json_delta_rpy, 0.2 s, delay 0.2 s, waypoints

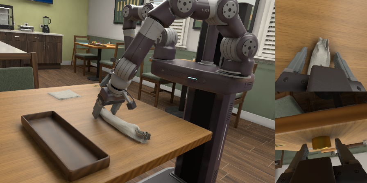R 237 -414 25, 76 6 -64, -8 100 0, 74. L 446 -106 18, -1 -49 -87, -100 0 1, 74. Base. Camera 898 559 332, -66 -71 -26, -75 65 10

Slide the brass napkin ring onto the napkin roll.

{"right": {"position": {"x": 0.1, "y": 0.1, "z": 0.1}, "grip": 0.22}, "left": {"position": {"x": 0.2, "y": 2.4, "z": -1.0}, "rotation": {"roll": -0.2, "pitch": 0.1, "yaw": 0.2}, "grip": 0.36}, "base": {"forward": -0.3, "left": 0.0, "turn_left": 0.0}}
